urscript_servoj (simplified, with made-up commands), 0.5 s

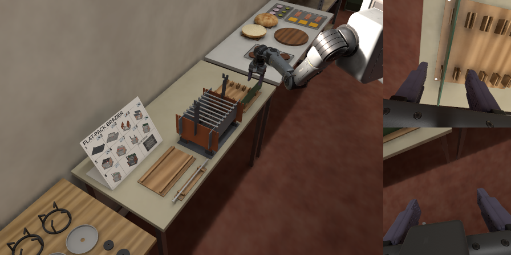R joints -19 5 -16 132 -7 -89 4, 361 -129 288, 37 13 -92, 34 -94 0, 94. L joints 25 -6 -13 62 33 -86 -79, 568 163 161, 4 3 -100, 87 50 5, 62. Torso joints 717. Base. Camera -776 1265 1389, 65 -32 -69, -44 -90 0
right: servoj([-0.3378, 0.0856, -0.2871, 2.3075, -0.1281, -1.5565, 0.0751])
right: rq_move(0)
left: servoj([0.4428, -0.1126, -0.2195, 1.0851, 0.5707, -1.4925, -1.3718])
left: rq_move(87)
set_torso([0.717])
set_base([0.000, 0.000, 0.0000])

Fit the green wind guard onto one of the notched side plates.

left: servoj([0.4437, -0.1284, -0.1756, 1.0227, 0.5357, -1.4254, -1.3676])
left: rq_move(203)
